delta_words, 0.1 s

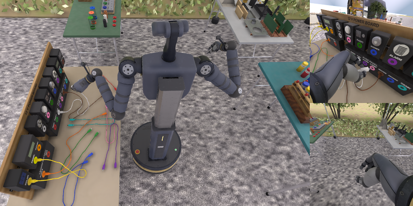R 485 941 1165, -51 85 15, 27 0 96, 13, tips 15 27 124, 16 67 126, 6 43 74, -10 40 66, -22 39 60. L -520 1063 844, -62 73 29, 50 8 86, 3, tips 16 -34 124, 16 -59 125, 7 -45 63, -10 -43 57, -21 -41 51. Base. Camera 2057, 5 82 56, 100 -6 0

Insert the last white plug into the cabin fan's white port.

R right 0 close 1t500500500i500500499m500500500r500500500l500500500 L left 9 up 10 near 49 tipnear 1 ccw 6 close 3t501492498i501508497m500500500r500500500l500500500 B500500500
